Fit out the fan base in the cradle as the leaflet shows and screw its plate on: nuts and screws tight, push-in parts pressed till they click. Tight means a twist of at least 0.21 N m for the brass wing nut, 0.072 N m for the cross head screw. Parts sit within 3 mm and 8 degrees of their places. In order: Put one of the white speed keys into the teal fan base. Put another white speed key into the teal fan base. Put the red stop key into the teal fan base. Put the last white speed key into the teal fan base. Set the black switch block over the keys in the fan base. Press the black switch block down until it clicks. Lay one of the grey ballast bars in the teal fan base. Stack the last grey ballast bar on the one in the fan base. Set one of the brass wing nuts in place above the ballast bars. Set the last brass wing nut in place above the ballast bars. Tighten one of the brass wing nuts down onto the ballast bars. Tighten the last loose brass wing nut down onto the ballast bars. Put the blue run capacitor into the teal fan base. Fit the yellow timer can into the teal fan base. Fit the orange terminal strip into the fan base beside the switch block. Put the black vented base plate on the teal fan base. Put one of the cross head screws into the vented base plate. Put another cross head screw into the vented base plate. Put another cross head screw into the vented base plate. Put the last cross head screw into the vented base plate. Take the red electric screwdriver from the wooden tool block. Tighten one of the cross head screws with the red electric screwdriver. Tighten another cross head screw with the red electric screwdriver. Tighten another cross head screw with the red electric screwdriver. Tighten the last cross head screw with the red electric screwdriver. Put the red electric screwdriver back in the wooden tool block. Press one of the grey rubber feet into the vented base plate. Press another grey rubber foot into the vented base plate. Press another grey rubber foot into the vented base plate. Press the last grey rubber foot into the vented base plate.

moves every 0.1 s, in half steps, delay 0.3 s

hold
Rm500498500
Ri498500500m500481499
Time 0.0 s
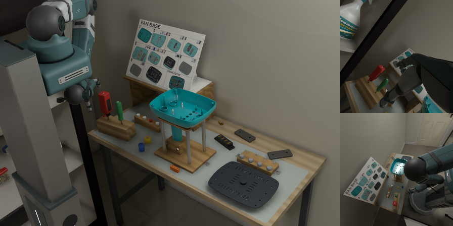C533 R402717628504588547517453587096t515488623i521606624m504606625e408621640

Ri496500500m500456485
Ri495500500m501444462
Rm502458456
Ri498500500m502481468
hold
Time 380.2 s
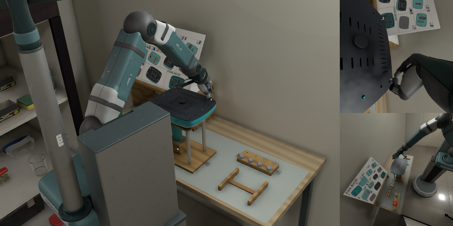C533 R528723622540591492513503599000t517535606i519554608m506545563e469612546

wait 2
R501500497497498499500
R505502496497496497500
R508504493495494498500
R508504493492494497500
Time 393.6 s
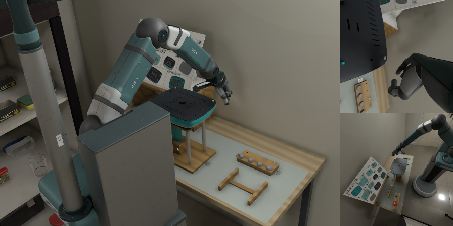C533 R550731613537591483523509597009t517530607i517564608m506544574e482622547

R567578469499510498500
R564578473499508498500
R563580473499508498500
R559584475499508498500
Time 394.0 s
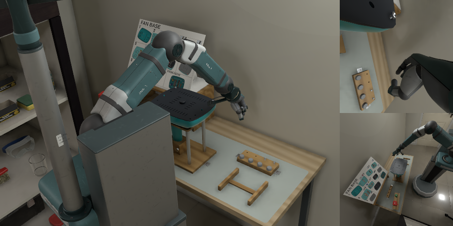C533 R562745608536591479529510595009t517530607i517564608m506544574e490632548

R553588477499506498500
R542592481501504497500
R533594485501504497500
R522588489
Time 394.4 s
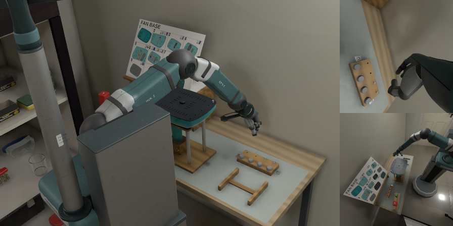C533 R576762602535591476535511593009t517530607i517564608m506544574e500649548

R514574492
R506542498
R500514500502500499500
hold
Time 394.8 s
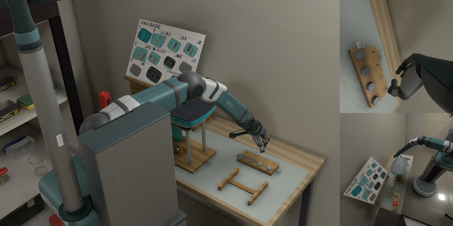C533 R583781598535590475538511592009t517530607i517564608m506544574e505669547

R500500500500500500500
hold
hold
hold
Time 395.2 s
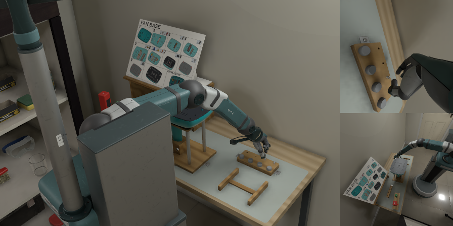C533 R584787598535590475538511592009t517530607i517564608m506544574e505674547

R498510501
R498520501
R498522501
R500518500
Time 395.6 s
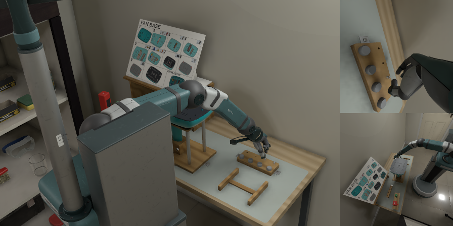C533 R584788598535590475538511592009t517530607i517564608m506544574e505675547

R500512500
R500508500
hold
hold
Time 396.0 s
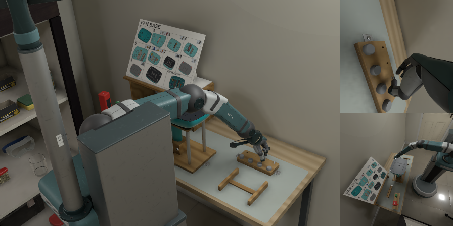C533 R584791598535590475538511592009t517530607i517564608m506544574e505678547

hold
Rt500505500i501494500
hold
Ri501494500
Ri500494500
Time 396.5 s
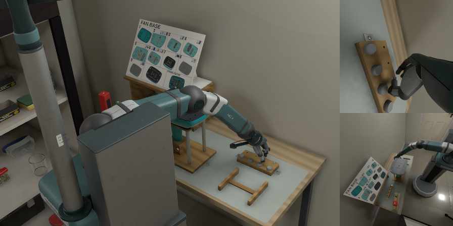C533 R584792598535590475538511592009t517530607i518564608m506544574e505680547

Rt500501500i500494500
Rt500497500i501494499
Rt500500499i500498498
Rt501503498i501497497m500500498
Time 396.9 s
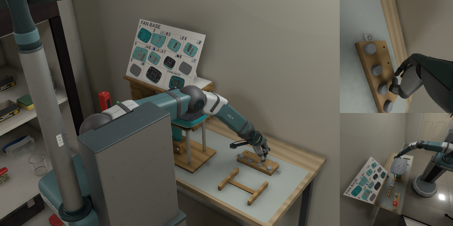C533 R584792598535590475538511592000t517535607i518556609m506544574e505680547

Rt501505498i501497498m500500497
Rt501505498i501496498m500500497
Ri501495498m500500497
Rt501506497i501494497m500500497
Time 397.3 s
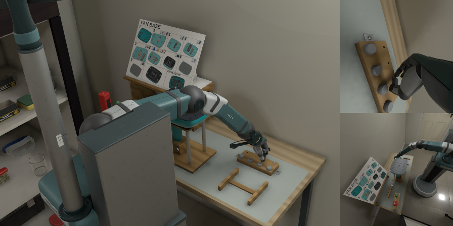C533 R584792598535590475538511592000t518534606i519553607m507544573e505680547

Rt501507497i501493497m500500497
R500498500m500500497
R500494500
R499488498501500497500t500507496m500500497
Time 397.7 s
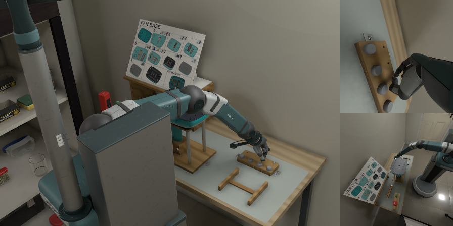C533 R584792598535590475538511592000t518534607i520553608m507544569e505680547

R499484498
R500480500500500500500m500500497
R500480500
R498470501
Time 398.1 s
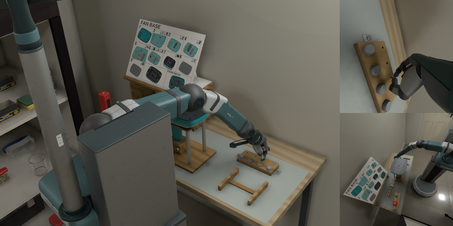C533 R584790598536590475538510592000t518534607i520553608m507544566e505678547

R494454500m500501499
R483434500498498501500
R474414499
R465404503498496501500
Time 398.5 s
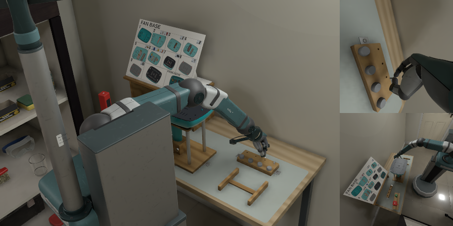C533 R583783598536590475538510592000t517534607i520553608m507544563e505670547

R455402505498496501500
R446406504499494503500
R440410506500494500500
R433412509500492500500
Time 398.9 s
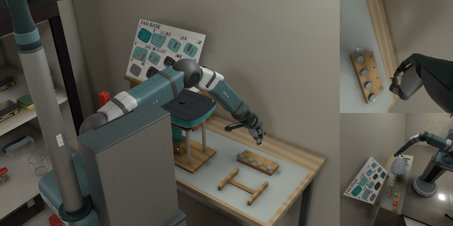C533 R576764599537590476535510593000t517534607i520553609m507545563e501649547

R429416511498492501500
R427418511499490503500
R425422512498490501500
R423422513498490501500
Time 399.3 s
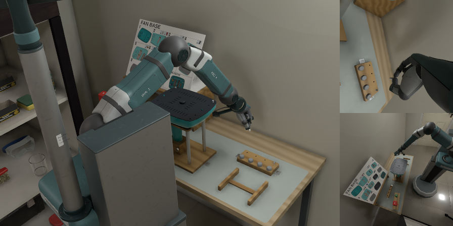C533 R564748600538590478531510595000t517534607i520553609m507545563e494634546

R422424514499488503500
R420426514499488503500
R417430518498488501500
R413434519498486501500
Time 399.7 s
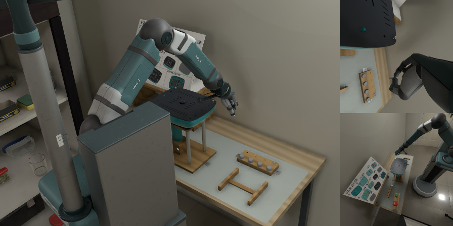C533 R548731603540590481523510597000t517534607i520553609m507545563e482617542

R409442519498484501500
R403452521499482503500
R397464523501482502500
R394476524501480502500
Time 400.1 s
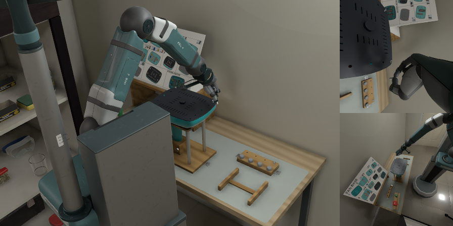C533 R531716606541590485513510599000t517534607i520553609m507545563e469606537

R390488526500478500500
R391498528500478500500
R391508528498478501500
R389516530498476501500
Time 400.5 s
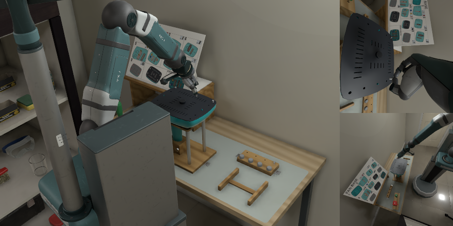C533 R510709610543590491499510599000t517534607i520553609m507545563e457599532

R391524530500476500500t502507497i501493495
R394532531501478502500
R398540531501478502500
R417544528500482500500
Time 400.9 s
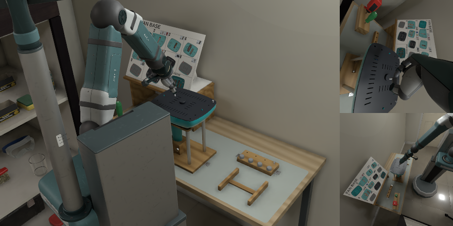C533 R488711616544590498482511598000t517534607i520553609m507545563e450597532

R440548523500486500500
R465538514
R483518507
hold
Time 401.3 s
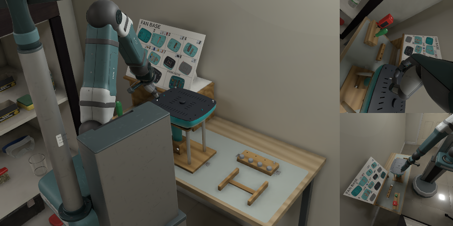C533 R470720622544590504469511594000t518534607i520553608m507545563e446599538

hold
R498500501500500500500
hold
hold
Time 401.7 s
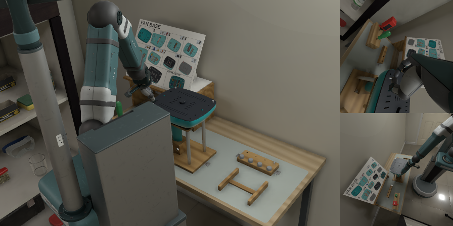C533 R467723623543590506467510594000t518534607i520553608m507545563e445601543

hold
R499500503500498500500
R496502506499496498500
R492502507497494497500
R492502507497492497500
R493502509497492497500
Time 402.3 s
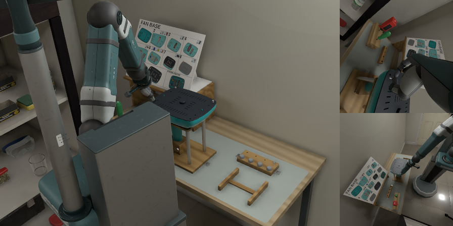C533 R467724624543590506466510593000t518534607i520553608m507545563e445601543

R494502507
R498504505
hold
hold
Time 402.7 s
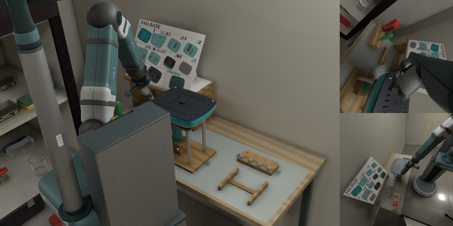C533 R465724625545589506461514591000t518534607i520553608m507545563e444602544

R500502500
hold
R501502502
hold
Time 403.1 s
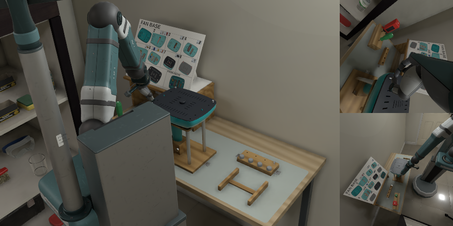C533 R465725626545589506461514591000t518534607i520553608m507545563e444603545

R500502500
hold
hold
R500502500
R498504501
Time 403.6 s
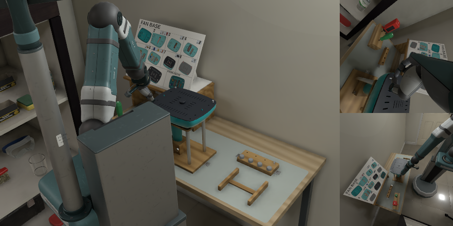C533 R465725626545589506461514591000t518534607i520553608m507545563e445603545

R498504501
R500506500
R500508500
R500510500
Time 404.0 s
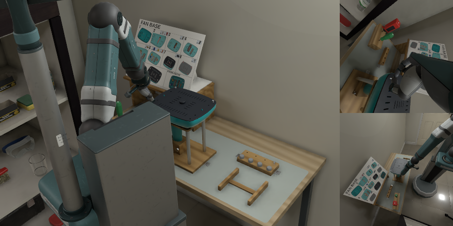C533 R465726626545589506461513591000t518534607i520553608m507545563e445603546

R500508500
R500506500t500508496i500494497
R500498500i500496499
hold
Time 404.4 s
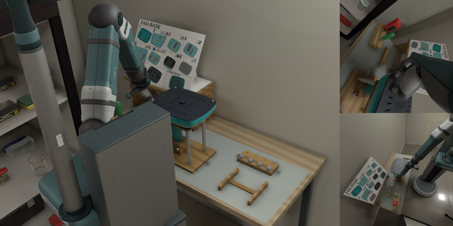C533 R465727626545589506461514591000t519537605i520549606m507545563e445604546

Rt501506498
hold
hold
Rt501506497
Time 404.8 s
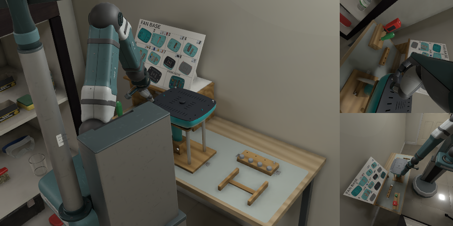C533 R465727626545589506461514591000t518539606i520549607m507545563e445604547

Rt500502499i500500499m500501498
R501502502t500501500i500501500m500500501
R501504502499498498500m500499503
Rm500499505
R502504499500500500500t500504498i500497498
Rt501506497i501495497m500501500
Rm500501498
Rm500500497
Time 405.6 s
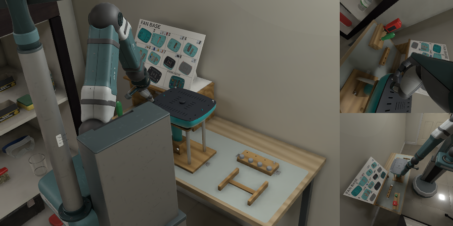C533 R465727626546589506460514591000t518539605i520551607m507544565e445604547

Ri500495498m500500498
hold
hold
R500502500t501505498i501496498
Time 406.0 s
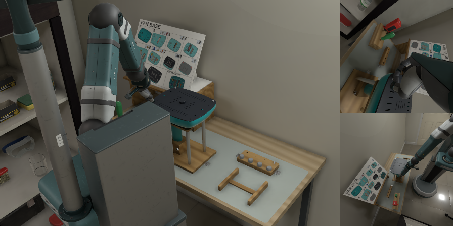C533 R465727626545589506461514591000t518539605i521550606m507545564e445604547

R500500500t501500500i500502500m500499503
Rt500494502i498511501m500499504
Rt500491502i498515502m500500508
R500494500t499491502i498511501m500499505
R500488500t499492502m500500502
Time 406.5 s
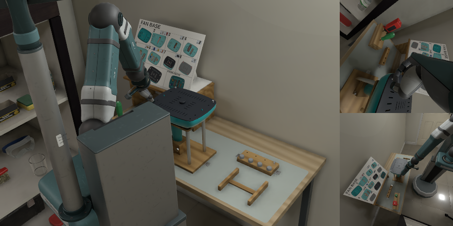C533 R465727626545589506461514591000t518539605i520550606m507545564e445604547

R500478500t500497500m500500504
R500474500t500500499
R500482500
hold
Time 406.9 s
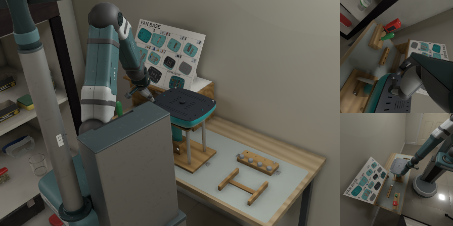C533 R465726626545589506461514591009t517530607i518563608m507544571e445603546

hold
R500500500
R506496498
R530484495500506500500
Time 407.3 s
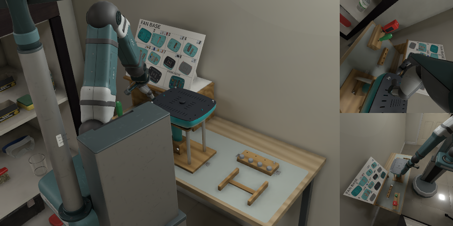C533 R465722626545589506461514591009t517530606i518564608m507544574e444602543

R558470488500514500500
R583466482500518500500
R599470478500522500500
R606478476500524500500
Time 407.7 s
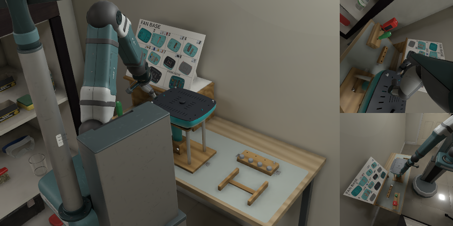C533 R469720625546589505464514592009t517530606i518564608m507544574e445601542

R608482475500524500500
R610488474500524500500
R609492472500524500500
R611500471500522500500
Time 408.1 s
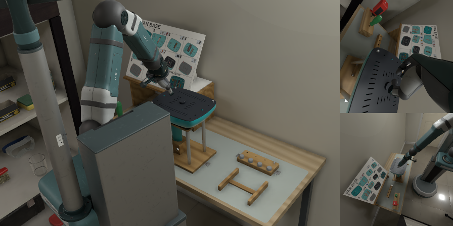C533 R489715620545589497479514597009t517530606i518564608m507544574e450600538

R611506470500522500500
R609514470502522499500
R607522471502520499500
R604532470502520499500
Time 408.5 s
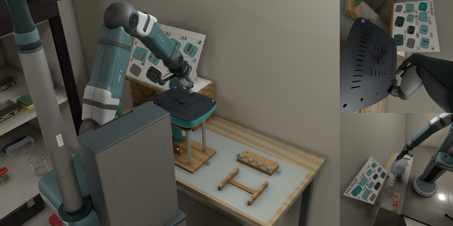C533 R511714615544589490496514599009t517530606i518564608m507544574e457601537

R600540471502518499500
R596548471502516499500
R592556472502516499500
R589562474502516499500
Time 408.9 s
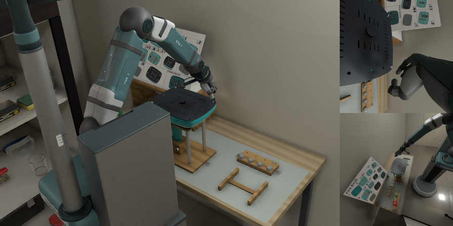C533 R533719609541590484511513599009t517530606i518564608m507544574e468606539

R584566473502514499500
R582570474502514499500
R580572475502512499500
R577574476501512497500
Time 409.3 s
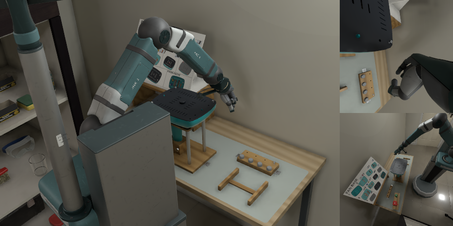C533 R552731603539590479523512597009t517530606i518564608m507544574e480616542

R575578477501510497500
R571580479502510499500
R567582480502510499500
R564586482502510499500
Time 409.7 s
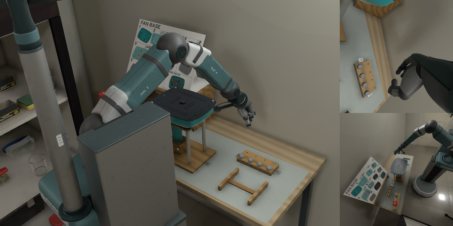C533 R569746598537590476532512594009t517530606i518564608m507544574e492630544

R560590483502508499500
R554594483501506497500
R544594487501506497500
R532588489
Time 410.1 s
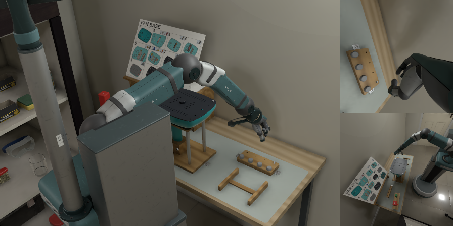C533 R583764594534590474539511591009t517530606i518564608m507544574e502649544

R521576494501502497500
R508546499
R501518502
R499502503500500500500
